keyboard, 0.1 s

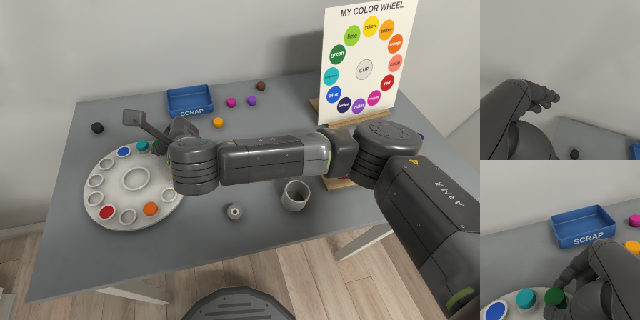R -176 412 329, -68 71 20, 28 0 96, 10, tips 15 28 124, 15 62 126, 7 45 63, -10 43 56, -22 42 51. L -397 157 279, 52 70 49, 69 0 -73, 96, tips 15 12 123, 21 -106 124, 4 -106 125, -13 -107 122, -28 -104 102. Base. Camera 456, 1 82 57, 100 -1 0

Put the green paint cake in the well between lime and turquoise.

R> f2 x10
